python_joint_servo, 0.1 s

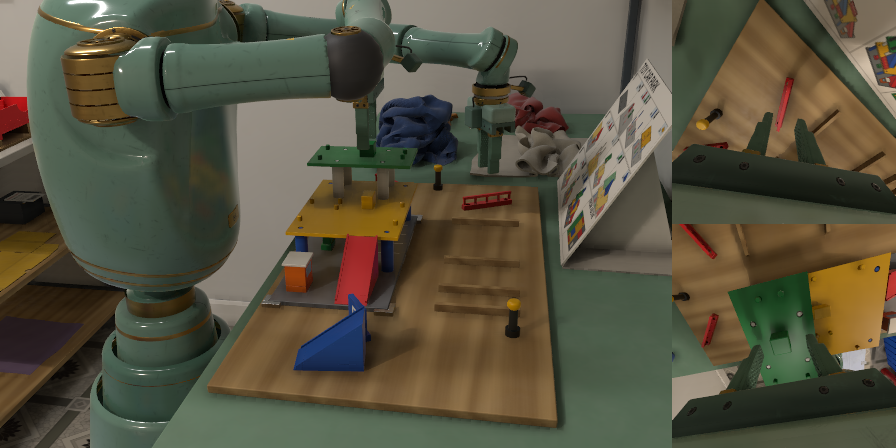R joints 101 -3 -84 95 -128 117 63, 381 94 988, 0 0 -100, -7 -100 0, 60. L joints 89 32 -80 73 116 -111 -81, 598 218 899, 0 0 -100, 39 -92 0, 32. Torso joints 278. Base. Camera 523 -1142 1338, -15 91 -38, 99 15 -4
right.servo_j([1.765, -0.058, -1.468, 1.651, -2.231, 2.050, 1.094])
right.gripper.move(0.060)
left.servo_j([1.552, 0.553, -1.401, 1.269, 2.018, -1.931, -1.417])
left.gripper.move(0.032)
torso.move(0.278)
base.move(0.000, 0.000, 0.000)

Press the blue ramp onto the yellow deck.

right.servo_j([1.793, 0.041, -1.447, 1.750, -2.202, 2.075, 1.082])
